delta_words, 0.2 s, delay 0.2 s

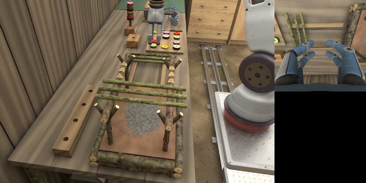R 82 439 944, 0 100 -1, -14 -1 -99, 32, tips 19 -24 147, 18 24 146, -18 24 147, -18 -24 146. Camera 1435, 0 62 79, 100 0 0

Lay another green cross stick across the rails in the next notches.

R right 10 down 87 away 82 ccw 1 open 1t500499500i500500500m500500500r500500500
